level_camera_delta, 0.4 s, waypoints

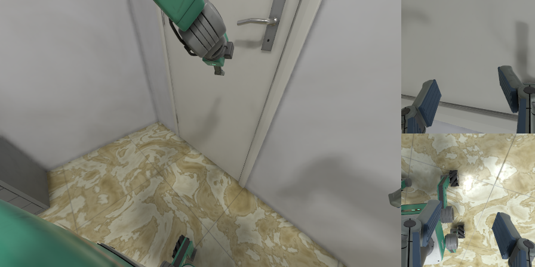R 398 259 90, 0 100 0, 76 0 -65, 58. L 79 109 522, 35 43 83, 16 -90 40, 64. Base. Head 23 40. Camera 1024, 0 65 76, 100 0 0

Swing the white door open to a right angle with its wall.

L565391531538487474500 B500500500
